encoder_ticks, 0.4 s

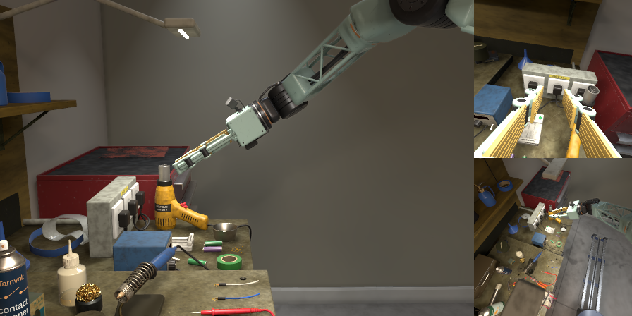R joints 61 64 57 -108 -52 -106, 823 -894 179, 85 2 -53, 1 -100 -1, 46. Torso joints 168. Camera 694 258 399, -2 -98 -18, -100 2 0
2738,2779,2692,818,1456,843,46,168

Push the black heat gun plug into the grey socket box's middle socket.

done
